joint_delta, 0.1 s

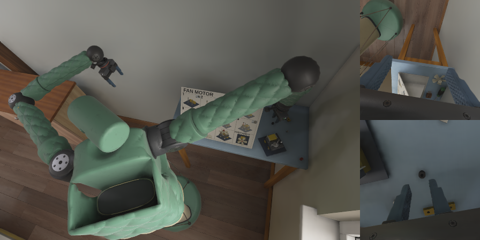R joints 10 122 -83 105 137 -23 45, 181 -901 77, -1 1 -100, 100 -1 -1, 31. L joints 92 36 -80 117 104 -90 -43, 623 8 382, -12 -17 -98, 82 -58 0, 90. Torso joints 903. Base. Camera -311 -313 1296, 49 1 -87, -24 -96 -15

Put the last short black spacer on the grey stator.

R492484502493493513508500 L500501500501500500500500 B500500500
